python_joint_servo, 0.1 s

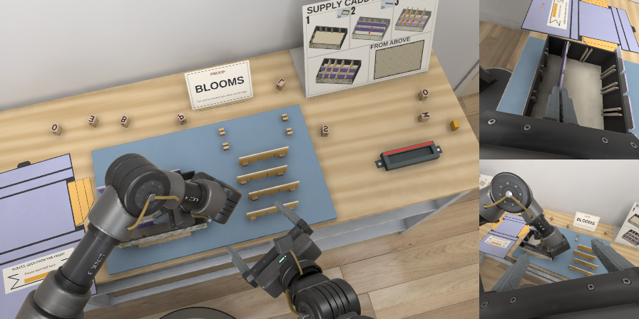R joints 136 45 -71 136 -61 12 -39, 394 -94 1260, 52 65 -55, 84 -50 20, 110. L joints 112 -14 -143 92 -76 46 111, 435 187 871, -36 61 -71, 86 51 0, 2. Torso joints 650. Base. Camera 209 -121 2072, 35 11 -93, 29 -96 -1
right.servo_j([2.372, 0.784, -1.248, 2.371, -1.071, 0.216, -0.674])
right.gripper.move(0.110)
left.servo_j([1.953, -0.237, -2.504, 1.603, -1.321, 0.803, 1.932])
left.gripper.move(0.002)
torso.move(0.650)
base.move(0.000, 0.000, 0.000)

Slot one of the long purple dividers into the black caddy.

right.servo_j([2.371, 0.783, -1.248, 2.370, -1.071, 0.215, -0.675])
left.servo_j([1.949, -0.239, -2.507, 1.598, -1.321, 0.802, 1.930])
left.gripper.move(0.014)
